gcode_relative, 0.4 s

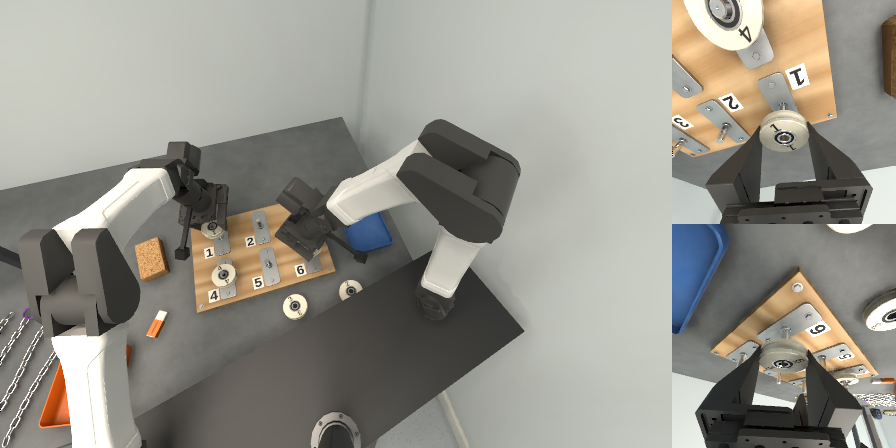R 332 -141 821, 40 22 -89, -50 87 -1, 59. L 505 61 826, 24 -14 -96, 47 88 0, 59. Camera 13 -33 1490, 45 -25 -86, -49 -87 0

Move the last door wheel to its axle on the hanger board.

T1 G91 G1 X3.4 Y1.6 Z-8.3 A0.4 B-0.8 C0.1 S56.5
T2 G91 G1 X0.4 Y-0.3 Z-11.6 A0.1 B0.2 C-0.1 S56.5
